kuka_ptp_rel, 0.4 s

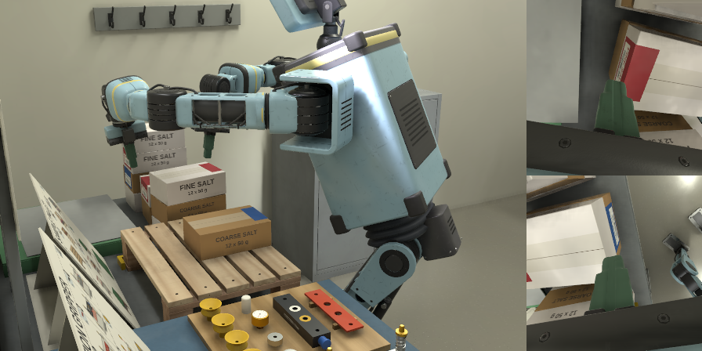R joints 113 14 -91 94 85 -81 119, 486 22 947, 9 13 -99, -62 -77 -16, 0. L joints 114 24 -92 56 99 -89 -7, 631 199 948, -8 -11 -99, -62 -77 14, 0. Torso joints 431. Base. Camera -478 1497 1453, 44 -84 -31, -89 -46 -1

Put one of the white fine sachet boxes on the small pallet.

R: PTP_REL {A1 -0.90, A2 -0.13, A3 -0.67, A4 -0.30, A5 -0.94, A6 0.83, A7 -0.07}
L: PTP_REL {A1 -0.02, A2 -0.32, A3 -2.04, A4 -0.67, A5 1.24, A6 1.52, A7 -0.59}
L: GRIP(0.2)
